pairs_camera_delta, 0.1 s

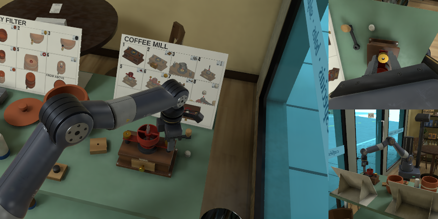R 17 111 1129, -5 70 71, 20 71 -68, 33. Base. Camera 995, 4 -70 -71

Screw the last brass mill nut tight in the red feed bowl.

position x=+1 y=+0 z=-1 rotation rx=+0.2 ry=+0.0 rz=+0.0 | base forward=+0 left=+0 turn_left=+0.0
